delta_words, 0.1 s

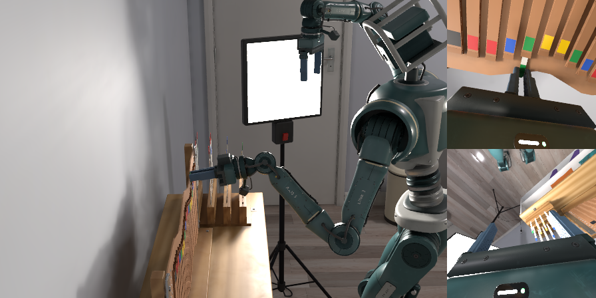R 276 422 1833, 0 100 0, -49 0 -87, 110. L -104 635 1499, -99 16 2, -2 1 -100, 11. Base. Camera 849, -1 35 94, 100 3 0

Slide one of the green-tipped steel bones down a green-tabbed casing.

R right 0 L down 13 tipaway 0 close 1 B500500500
